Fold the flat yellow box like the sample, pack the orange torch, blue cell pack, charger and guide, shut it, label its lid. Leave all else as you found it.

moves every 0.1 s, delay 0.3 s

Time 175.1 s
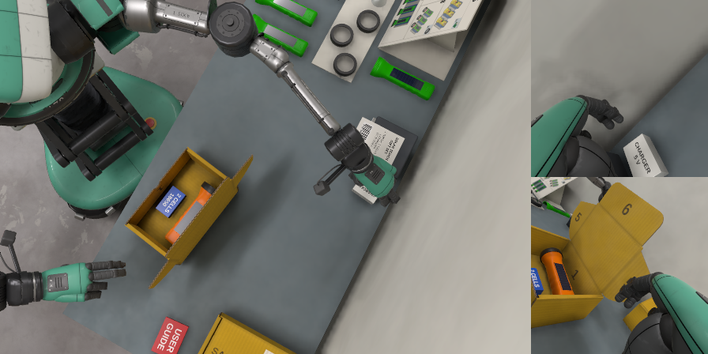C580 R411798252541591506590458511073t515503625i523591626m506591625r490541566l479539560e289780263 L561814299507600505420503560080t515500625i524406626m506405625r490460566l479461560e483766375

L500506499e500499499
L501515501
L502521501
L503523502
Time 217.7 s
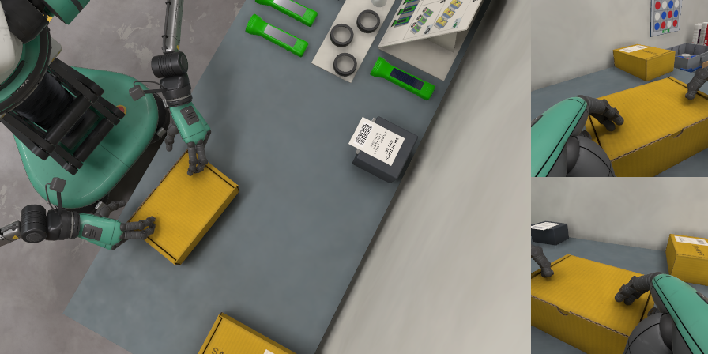C580 R423814285546579539582478448076t515502624i524591625m508596624r490541566l479539559e299791254 L449813317473580447431523569073t515497624i523409625m507410624r490460566l479461560e442797443

R501505500m496497501 L500505499
R496494500m496496501 L499494504
R490481500501499503500t500502500i500497500m497496501 L499481510t500498500i500502500m498502501
R492477496499496504500t500507500i500492500m500491500 L514475514501497497500t500493500i500508500m500509500
R499483493496492504500t500512500i500487500m502489500 L533479517500493490500t500488500i500513500m501511499
R506492489494489505500t500512500i500487500m502488500 L547489517500490485500t500488500i500512500m501512499
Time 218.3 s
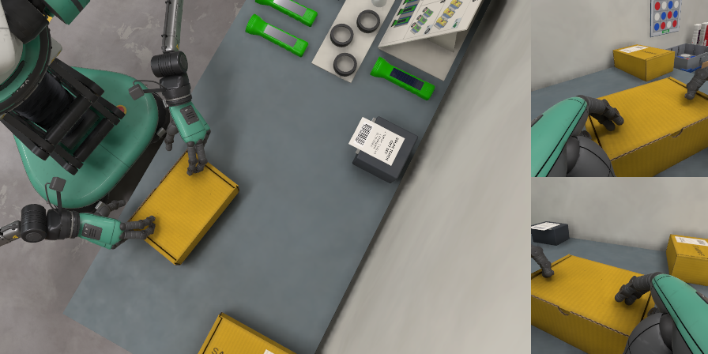C580 R422813285545580540583479448075t515502624i524591625m505594626r490541566l479539559e298789253 L449812318472580447431521569073t515497624i523409625m505409626r490460566l479461560e443795445

R509495488493488505500t500511500i500488500m501488500 L552492516500489484500t500489500i500511500m501511500
R509495488493488505500t500510500i500488500m500488500 L552493515500489485500t500492500i500505500m500505500
R509495488493488505500t500509500i500488500m500487500 L552493515500490485500t500498500i500504500m500504500
R508495488493489505500t500509500i500488500m500487500 L551496515500490485500t500498500
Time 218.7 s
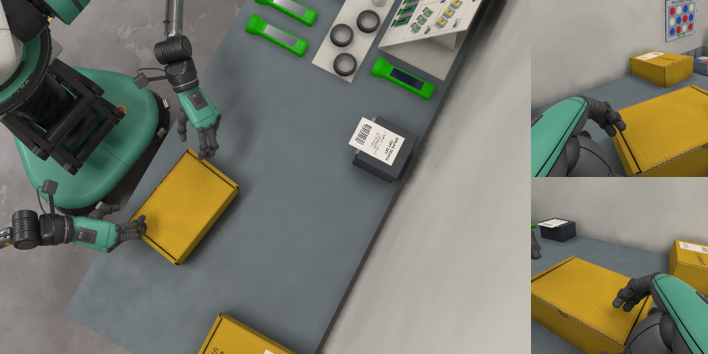C580 R422807281534585540590482461046t515516624i524575625m506579626r490541566l479539559e302787252 L466804325492583445428533561045t515484624i523424625m506423625r490460566l479461560e441790449

R508495489493489504500t500510500i500495500m500488500 L552501514500490485500t500497499i500503500m500504499l500500499
R508496489493488504500t500510500i500496500m500494500 L552506513500491486500t500499500i501500500m500501500l500500499e500505498
R509496489493488505500t500502499i499497499m500498499 L552511512500491487500t500499500i500499500l501500500e501508495
R509495489493488505500t501512496i498491498m500492497r500500499l500500499 L551513510499491487500i500499500l500500501
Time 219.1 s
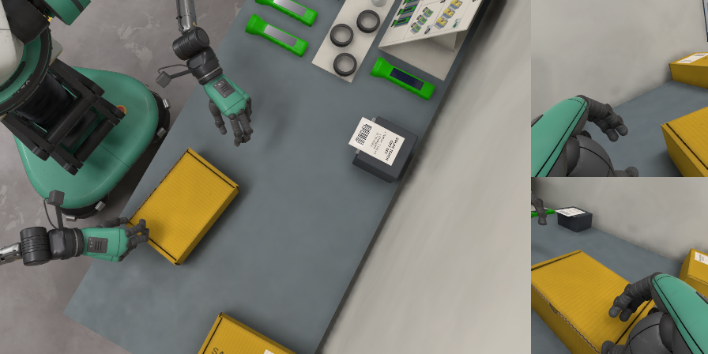C580 R425805277524590536596485475023t515525625i524562625m506565626r490541566l479539559e309786251 L485802330514583445428546552038t515480624i523428625m506427625r490460566l479461560e441789451

R508495489493489505500t500502500i500499500m500498500r500500501l500500501 L551515509499491487500
R507496489494489505500t500509498i500498499m500496498r500500499l500500499 L552514508500491487500
R508496489494488505500t501516495i499494498m499493497r500500497l500500498e522491501 L553513508500491486500
R508496489493488504500t499497501i500503501m500502501r500500501l501500500 L553512506500490485500
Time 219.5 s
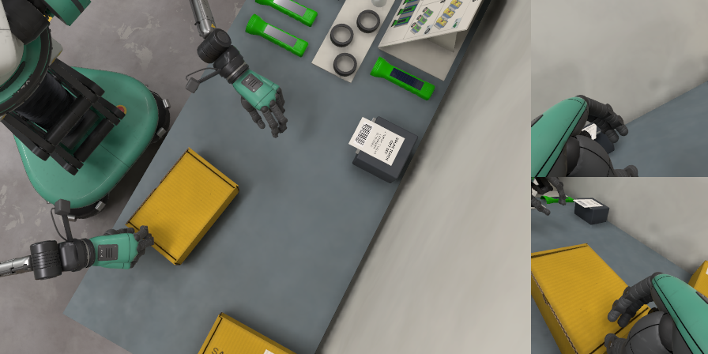C580 R428803272510595530599491495004t516537623i523555624m506557624r490541565l479539559e318785251 L509807335537577448433561542036t515479624i524427625m506428625r490460566l479461560e441794448

R508495489493488504500r500500502l500500501 L553512505499489484500
R508496489493489505500r500500502 L553512505499489484500
R508496489493489505500t500496501 L552512505499490484500
R508496490493489505500m500501500 L537510503500492489500
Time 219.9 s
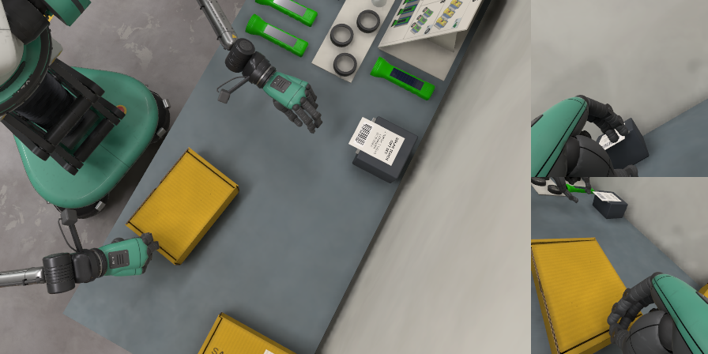C580 R431802267500597522599497512004t515538623i523558625m506557625r490540566l479539559e327782251 L532811337558567454441574533036t515479624i524427625m506428625r490460566l479461560e441805437

R508495490493488505500
R508495490493488505500
R507495490493489504500 L499498501
R505497493495492503500
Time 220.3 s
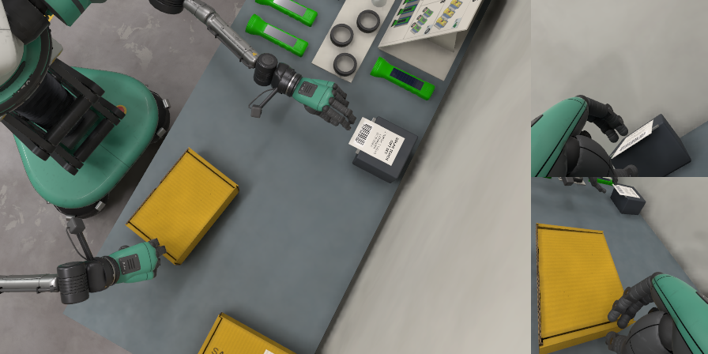C580 R434800262490599513596506528010t515534624i523560625m506559625r490540566l478539559e337778253 L547814338572557460450582528036t515479624i524427625m506428625r490460566l479461560e440815423

hold
hold
hold
hold
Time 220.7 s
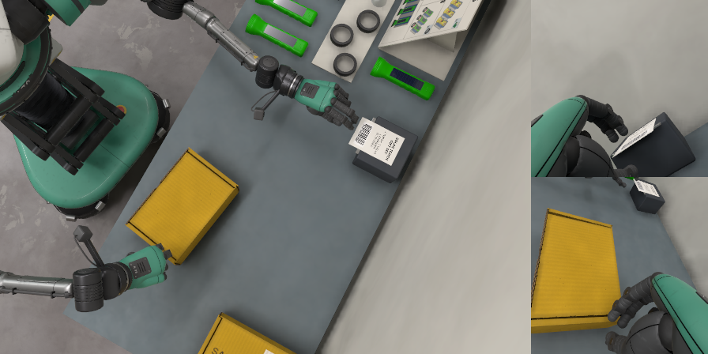C580 R435799259484599505592513538010t515534624i523560625m506560625r490540566l478539559e344775256 L547814339572557460450582527036t515479624i524427625m506428625r490460566l479461560e439816423

Le502496503
Le506490507
L500499500e509484510
L500499499e510481511
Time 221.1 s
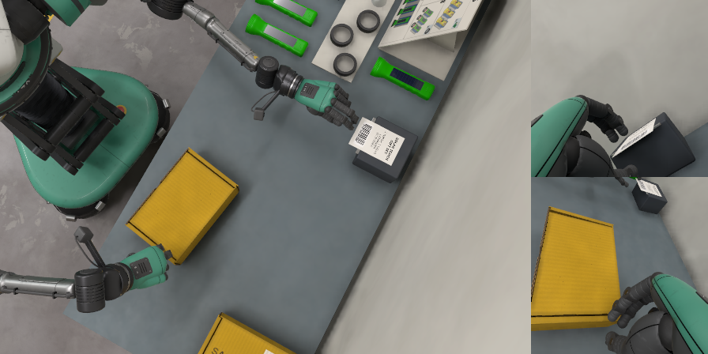C580 R435799259484599505592513538010t515534624i523560625m506560625r490540566l478539559e343775256 L547814338572557460450582527036t515479624i524427625m506428625r490460566l479461560e440815423

Le510479510
Le510478510
L499499500500501500500e509477509
Le509477507
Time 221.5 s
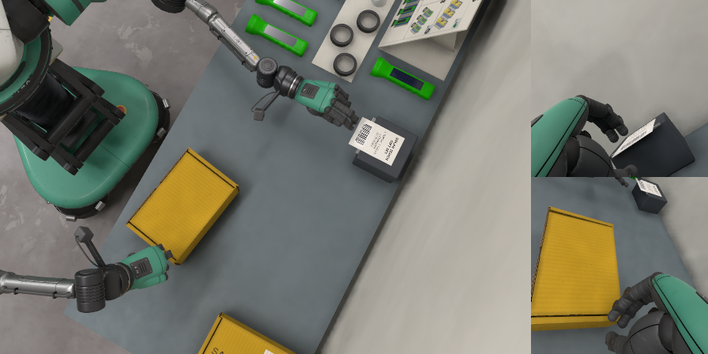C580 R435799259484599505592513538010t515534624i523560625m506560625r490540566l478539559e343775256 L547814338572557460450582527036t515479624i524427625m506428625r490460566l479461560e443809427

Le509477505
L500499500500500500500e509478504
L500499499e508478502
Le507478501
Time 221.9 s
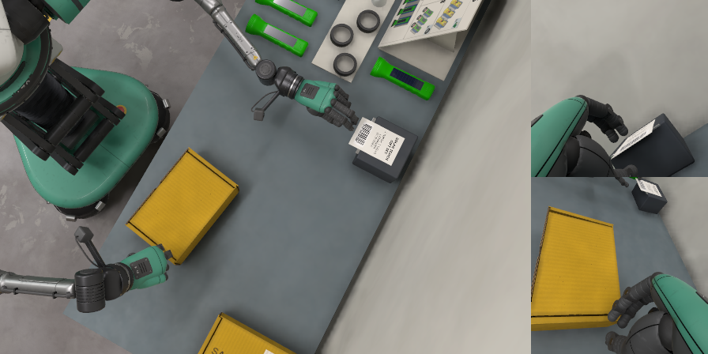C580 R435799259485599505592513538010t515534624i523560625m506560625r490540566l478539559e343775256 L547814338572557460450582527036t515479624i524427625m506428625r490460566l479461560e447800430

Le505482500
hold
hold
hold
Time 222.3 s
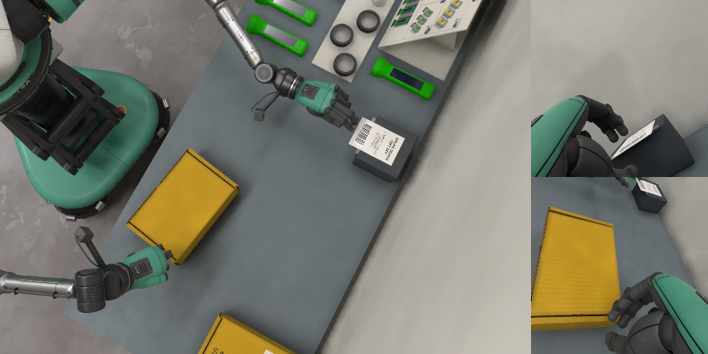C580 R435799259485599505592513538010t515534624i523560625m506560625r490540566l478539559e343775256 L547814338572557460450582527036t515479624i524427625m506428625r490460566l479461560e450791430

L513502493t500496500i500504500m500505500
L525503487t500495500i500505500
L527503486i500505500m500505500
L518502491t500496500i500505500m500505500
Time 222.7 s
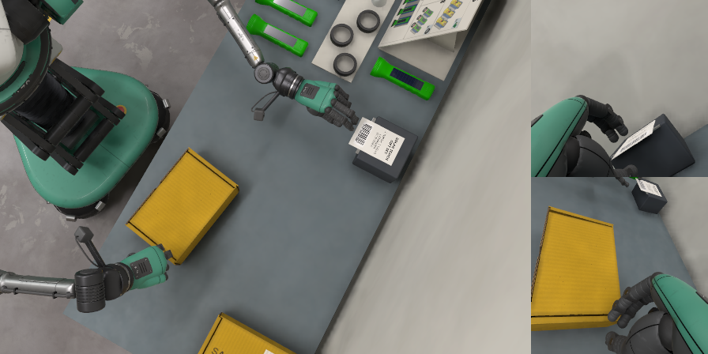C580 R435799259484599505592513538010t515534624i523560625m506560625r490540566l478539559e343775256 L547814338572557460450582527036t515479624i524428625m506428625r490460566l479461560e450791429

L508501496t500496500i500505500m500505500
Lt500496500i500505500m500505500
Lt500496500i500505500m500505500
L500499500t500496500i500505500m500505500
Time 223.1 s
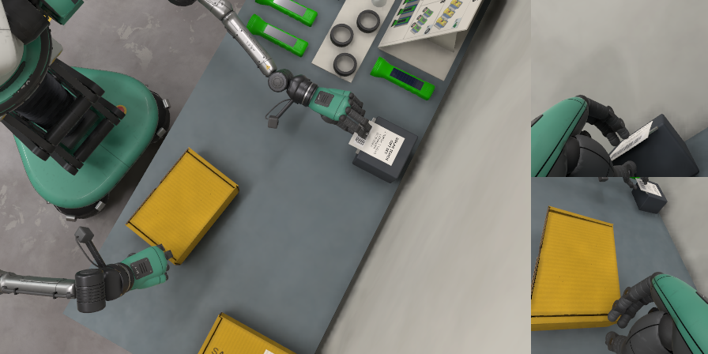C580 R436799259484599505592513538010t515534624i523560625m506560625r490540566l478539559e343775256 L557815334572557460450582527024t515473624i524434625m506435625r490460566l479461560e452794419

Lt500496500i500505500m500505500
Lt500496500i500505500m500505500
Lt499496500i500505500m500505500
Lt499496500i500506500m500501500
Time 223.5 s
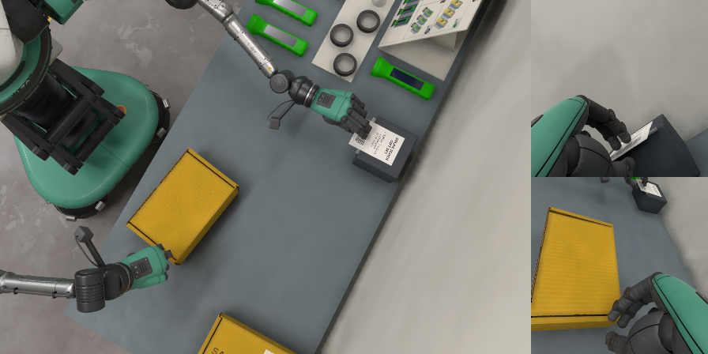C580 R435799259484599505592513538010t515534624i523560625m506560625r490540566l478539559e343775256 L557815333572557460450582527011t516468624i524441625m506442626r490460566l479461560e452794418

L499496501t500495500i500506500m500500499
L499491501t500494500i500501499
L499486501t500498499i499504498m500502499
L497482501t500495498i498505498m500504499r500500499l500500499
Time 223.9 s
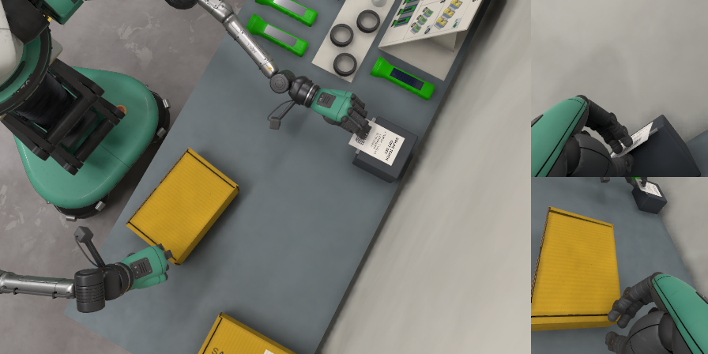C580 R435799259484599505592513538010t515534624i523560625m506560625r490540566l478539559e343775256 L557814333572557460450582527005t515464625i525445627m506444626r490460566l479461560e452794419

L490467505t501492496i498506498m500506498r500500497l501500497e502480519
L482453510t501490496i499506498m500505498e500472530
L475444513i499506498r500500497l501499497e497469535
L471450510r500500497l501500497e495474531
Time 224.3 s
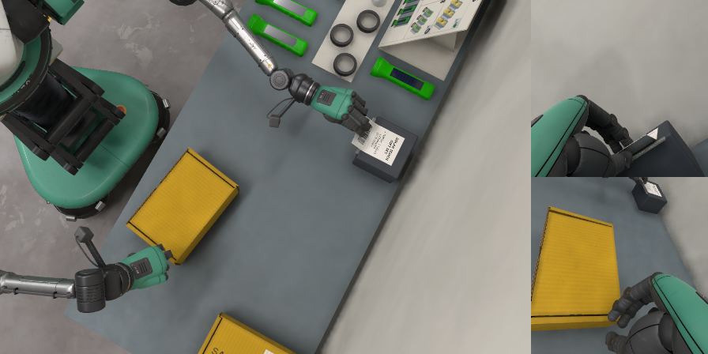C580 R436799259484599505592513538010t515534624i523560625m506560625r490540566l478539559e343775256 L555807334572557460450582527000t515460624i523448625m506448624r490460565l479461559e452789422

L464465498500501500500t501494498l500500498e495483522
L456482484500502500500r500500497l500500498e496491514
L450492474500503500500r499500497l500500498
L447497471l500499498
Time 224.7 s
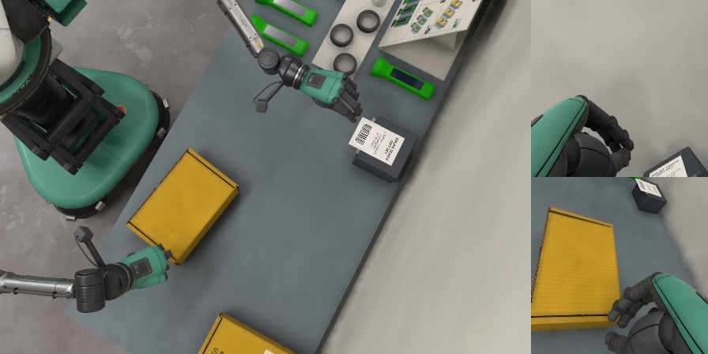C580 R435799259485599505592513538010t515534624i523560625m506560625r490540566l478539559e343775256 L546789338572557460450582527000t515458623i524450625m506449624r491460561l479460556e451779435

L446498469500503501500t500497499i499503499m500501500r500499497l500499498
L445499469t500501501i500501500m500499501r500499499
L446498469500503500500r500498500l500499500e504500488
L446499469500503500500t500499500r500499502l500500501e505500484
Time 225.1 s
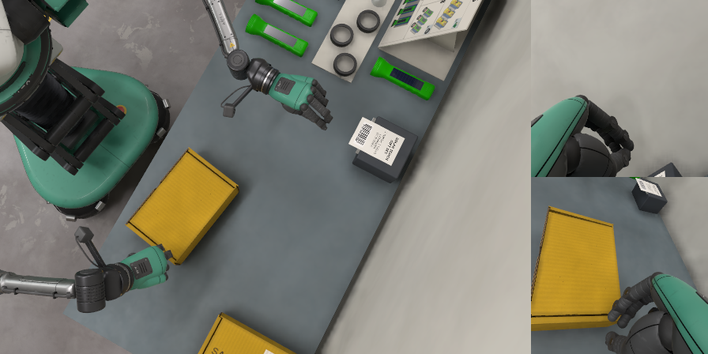C580 R435799259484599505592513538010t515534624i523560625m506560625r490540566l478539559e343775256 L523787327570557458451582529000t515458623i524450625m506449624r490460558l479460553e451779436

L447498469500503500500t501496499i499503499m500502500r500500502l500500502e506501480
L446499469500503500500t501492497i498505498m499504498r500500501e507505476
L447498469t501494498i499504499m500503499r500499498l500499498e507505472
L446498470500502500500t500498500i500502500m500501500r500499498l500500499e506505468
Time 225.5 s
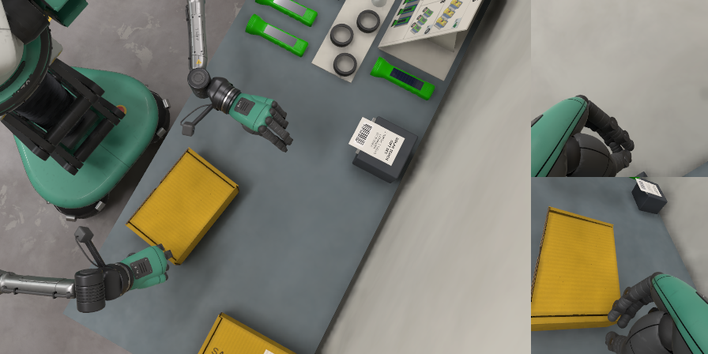C580 R435799259484599505592513538010t515534624i523560625m506560625r490540566l478539559e343775256 L504786317569557455452582531000t515459624i524450625m506448625r490458558l478459553e452780430

L446498470500503500500m500500501r499500500l501500500e504504465
L446499470500503500500m500501500r500501502e503505461
L446499469500503500500t501496499l501501502e501505457
L446499469500503500500m500502499e499505454
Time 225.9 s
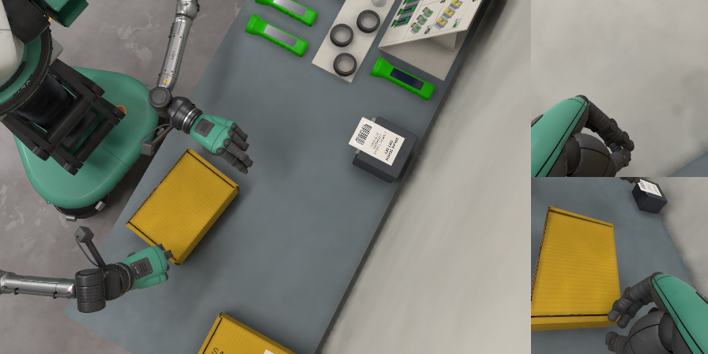C580 R435799259484599505592513538010t515534624i523560625m506560625r490540566l478539559e343775256 L479786303567557453453582532000t515459624i524451625m506449625r490458558l478459553e454782417

L446498469r500500501e496504452
L447499470500502500500e493503452
L453506474500502500500
L462513479500502500500
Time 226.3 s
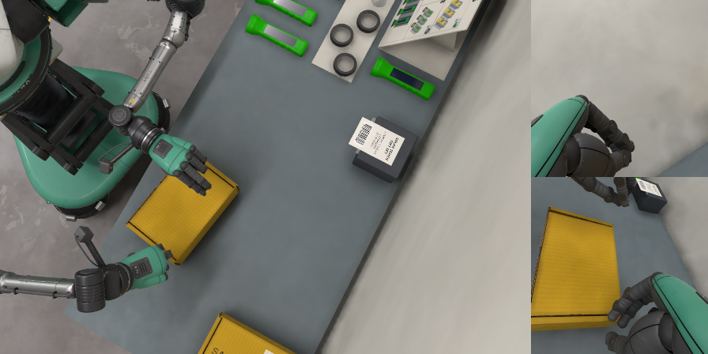C580 R435799259484599505592513538010t515534624i523560625m506560625r490540566l478539559e343775256 L458785291566557451454582534000t515459624i524451625m506450625r490459560l479460555e454783399

L477512488
hold
L499500500
hold
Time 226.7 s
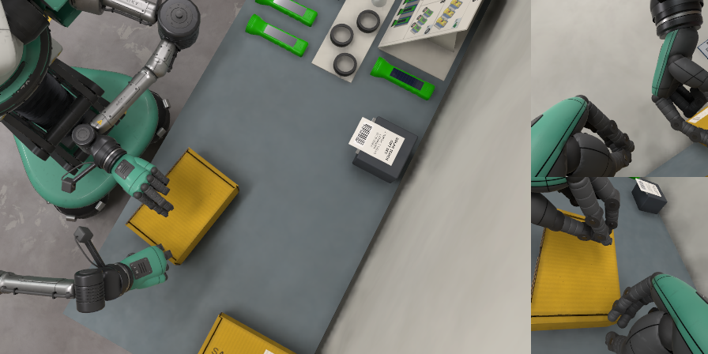C580 R435799259484599505592513538010t515534624i523560625m506560625r490540566l478539559e343775256 L442789282565557449455582535000t515459624i524451625m506450625r490459560l479460555e450787385

hold
L520505511t500498499i500496501m500499500r500500501
L541510522500499500500t500507500i502490501m500491501r500500502l500500502e511499539
L554513530500497500500t500516500i502482501m500485500l500501504e512497549
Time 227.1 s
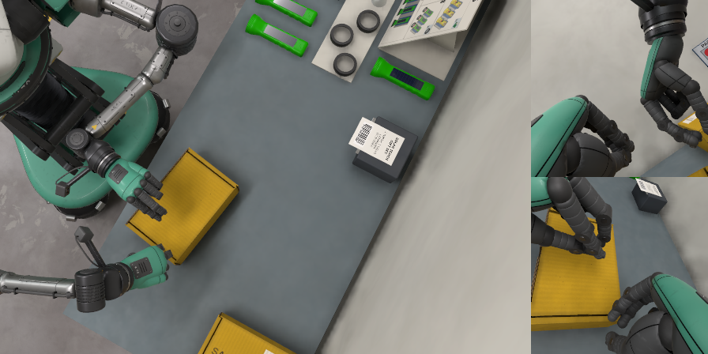C580 R435799259484599505592513538010t515534624i523560625m506560625r490540566l478539559e343775256 L442789282565557449455582535000t515459624i524451625m506450625r490459560l479460555e450787385

L553512530500497500500t500519500i501480500m500480500r500500502l500501504e508497547
L552512530t500514500i500484499r500500502e504498546
L552512529500498500500i498492499e502498544
L552512529500497500500r500500502e499497540
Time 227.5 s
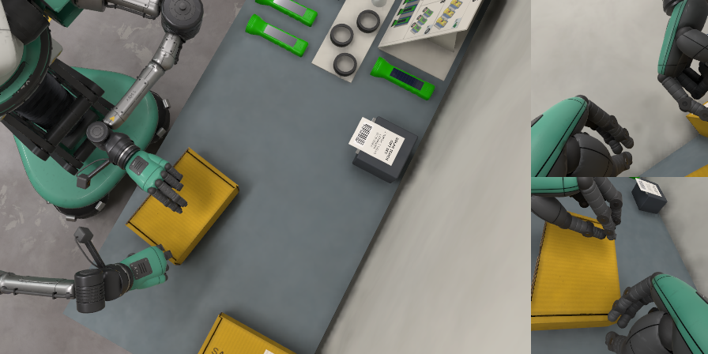C580 R436799259484599505592513538010t515534624i523560625m506560625r490540566l478539559e343775256 L460794292566557451454582534022t515472624i525436626m506435625r490459562l479461558e454786401

L551513529500497500500e497497535
L552513530500497500500e496497533
L551513529r500501501e496498529
L552512529500498500500e495498525
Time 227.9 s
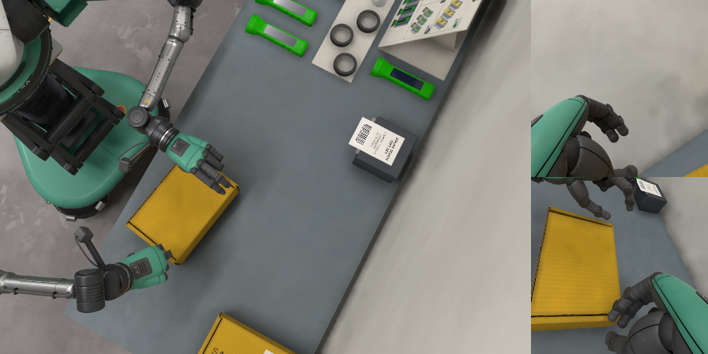C580 R435799259485599505592513538010t515534624i523560625m506560625r490540566l478539559e343775256 L481798303567557453453582532037t515479624i523428625m506427625r490459565l479461559e454785418

L552512529500497500500e495498521
L552512529500497500500e495498517
L551513529500497500500e496500514
L551512529e497500510
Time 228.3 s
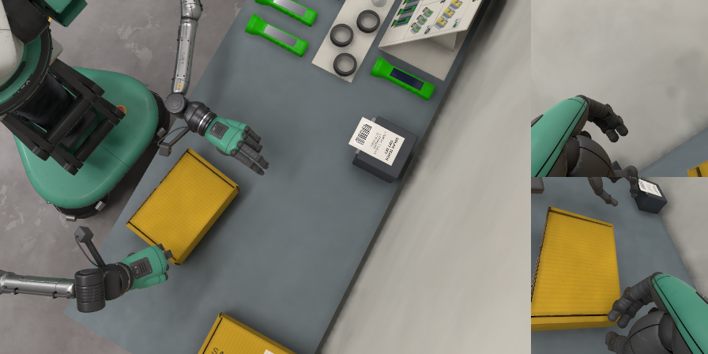C580 R435799259485599505592513538010t515534624i523560625m506560625r490540566l478539559e343775256 L502804315569557455452582531037t515479624i523428625m506427625r490460566l479461559e452784428

L551513529500498500500e498501507
L552512529500497500500e498502503
L551512529500497500500e500503498
L551511529
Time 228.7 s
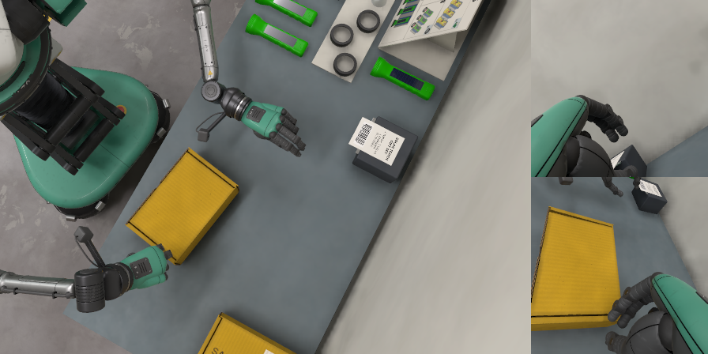C580 R435799259484599505592513538010t515534624i523560625m506560625r490540566l478539559e343775256 L523809326570557457451582529037t515479624i523428625m506427625r490460566l479461559e451784433

L550512526500498500500t500498500i500502500m500502500
L545509510t500495500i500505500m500505500
L538505493t500493500i500507500m500507500
L527502485t500490500i500505500m500505500
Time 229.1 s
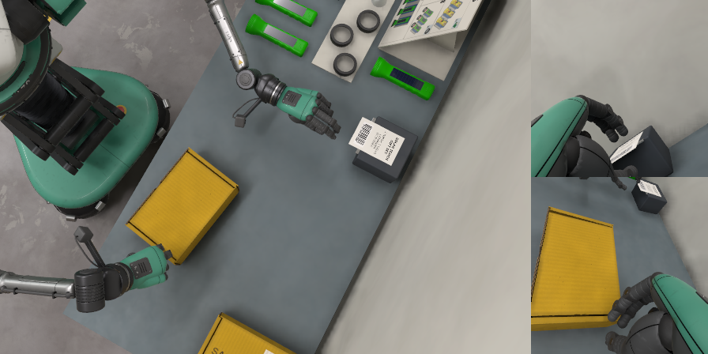C580 R435799259484599505592513538010t515534624i523560625m506560625r490540566l478539559e343775256 L544814337571557459450582528036t515479624i523428625m506428625r490460566l479461559e451786431

L518500488t500497500i500505500m500505500
L508499493t500497500i500505500m500505500
Li500501500m500501500
Lt501494499i500502499m500502499r500500499l500500499
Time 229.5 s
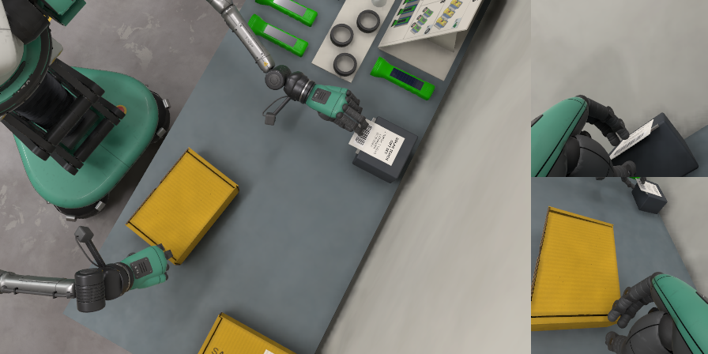C580 R435799259484599505592513538010t515534624i523560625m506560625r490540566l478539559e343775256 L556816334571557460450582528020t515470624i523435625m506435625r490460566l479461559e453789419

Lt500497500i500504500m500504500r500500501l500500501
Lt500497500
Lt499498501m500504501
Lt500497500i500505500m500505500
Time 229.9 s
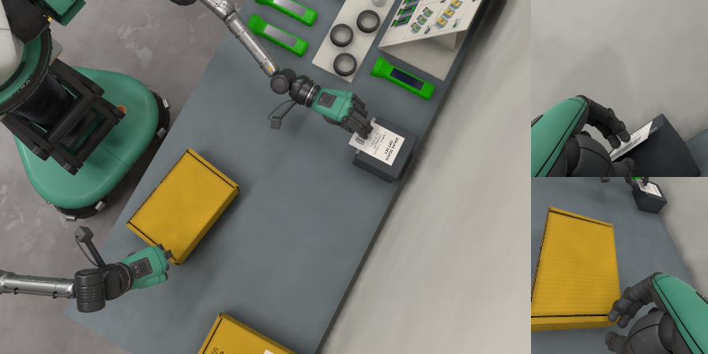C580 R435799259484599505592513538010t515534624i523560625m506560625r490540566l478539559e343775256 L557815333572557460450582527015t515467624i523438625m506438625r490460565l478461559e453790418

Lt500496500i500505500m500505500
Lt500495500i500505500m500506500
Li500501499m500500499
L500501500t500499499i500502499m500503498
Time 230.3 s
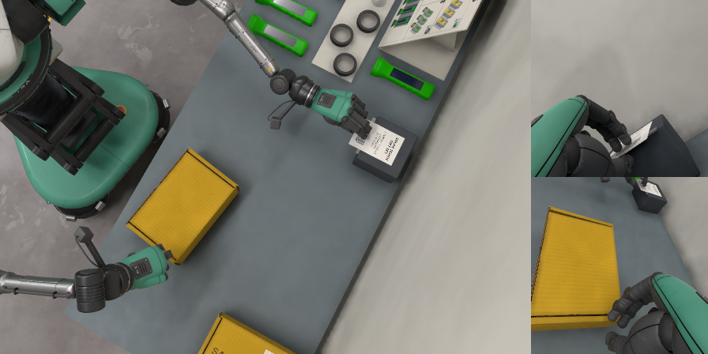C580 R435799259484599505592513538010t515534624i523560625m506560625r490540566l478539559e343775256 L557815333572557460450582527006t515465624i524444626m506443626r490460566l478461560e453790418

R500500500 Lt501495498i499504499m499505498r500500499l501500499
Lt501492497i499506498m499507497r500500497l501500497
Lt501493498i499505499m499505498
Lm500505498r500500497l500500497
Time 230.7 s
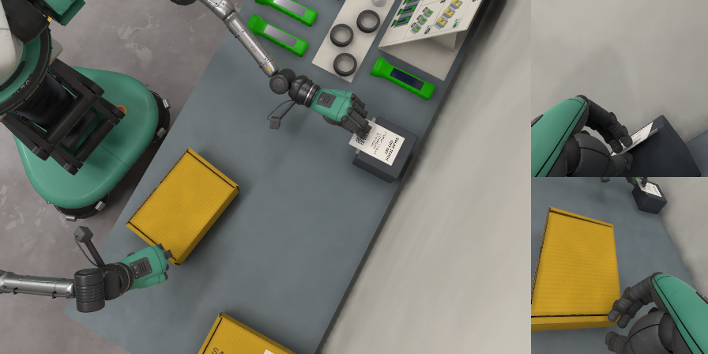C580 R435799259484599505592513538010t515534624i523560625m506560625r490540566l478539559e343775256 L557815333572557460450582527004t515463624i524444625m507444625r490460566l478461560e453790418

Li499505498m500506497r500500497l500500497
Lt501494498i499506497
Lt501492498m499507497r500500497l501499498
Lt501492497i498506498r499500497l501499498
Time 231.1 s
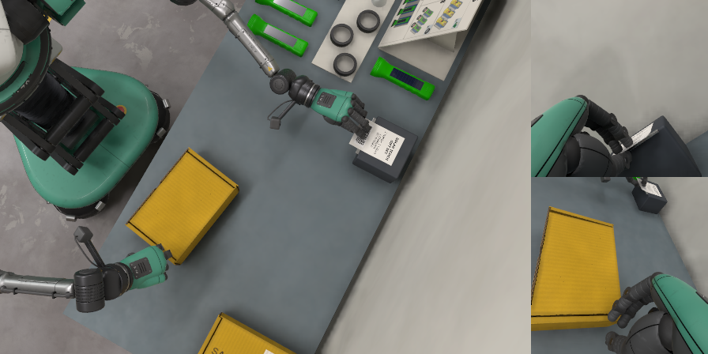C580 R435799259485599505592513538010t515534624i523560625m506560625r490540566l478539559e343775256 L557815333572556460450583527001t515461624i524445626m506445626r491460563l479461557e453790418

Ll500499498
Li498507498r500499498l500500498
L500501500m500507497r500499498l500499498
L500499500t501493498
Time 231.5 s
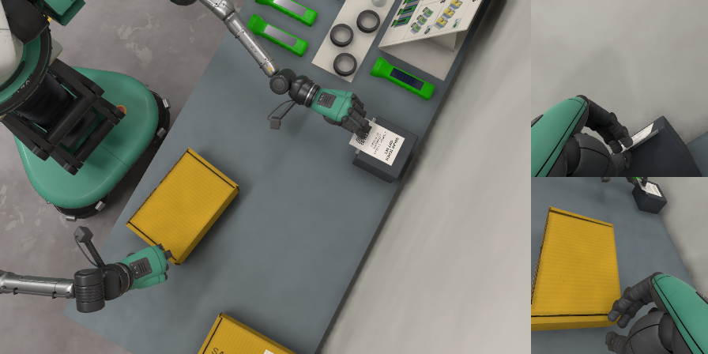C580 R435799259485599505592513538010t515534624i523560625m506560625r490540566l478539559e343775256 L557814333572556460450583527000t515460623i524446625m506445626r490460559l479460554e453790418

L500496501r500499498l500499499e501494502
L499494501e501493503
L498491502e501493505
L497487502t501492498r499498499e501493507
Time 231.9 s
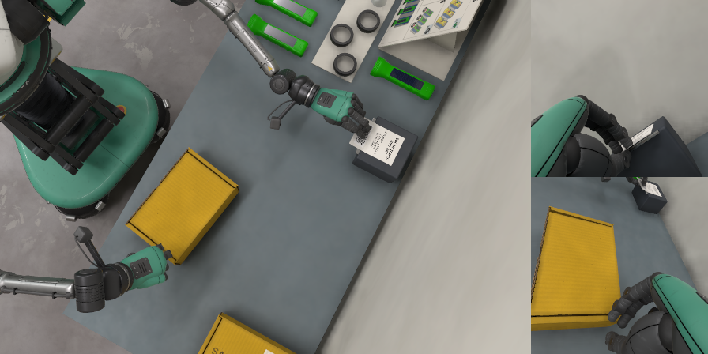C580 R435799259484599505592513538010t515534624i523560625m506560625r490540566l478539559e343775256 L557814333572557460450582527000t515460623i523446625m506446625r490459557l479459552e453789418

L492475505t501492497l500499500e500487515
L484459509e498479526
L478447512e496473533
L473447512e494473533
